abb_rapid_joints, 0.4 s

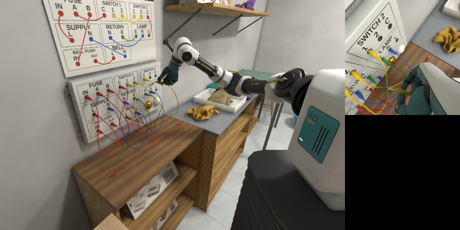R joints 30 70 106 58 -101 136, 486 -533 1130, 68 32 -66, -20 -78 -59, 1, tips 18 34 106, 19 55 108, 7 45 63, -10 43 56, -22 42 51. Torso joints 339. Base. Camera 405 329 1404, 1 -88 -47, -100 -1 0
MoveAbsJ [30.4,69.6,105.7,58.5,-101.0,135.6], vmax, fine, tool0;
g_MoveTo 1.2;
Set_thumb [18.0,33.9,106.5];
Set_index [18.6,55.4,108.3];
Set_middle [6.8,44.9,63.0];
Set_ring [-9.7,42.8,55.7];
Set_little [-22.0,42.2,51.2];
Set_torso [338.7];
Set_base [0.0,0.0,0.0];

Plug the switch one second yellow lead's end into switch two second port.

MoveAbsJ [48.7,58.5,79.0,43.3,-106.6,130.2], vmax, fine, tool0;
g_MoveTo 0.0;
Set_thumb [18.5,40.6,102.8];
Set_index [19.8,48.5,104.5];
Set_middle [6.8,45.1,63.5];
Set_ring [-9.9,42.3,56.2];
Set_little [-21.5,41.6,51.9];
Set_base [0.0,-0.1,0.0];
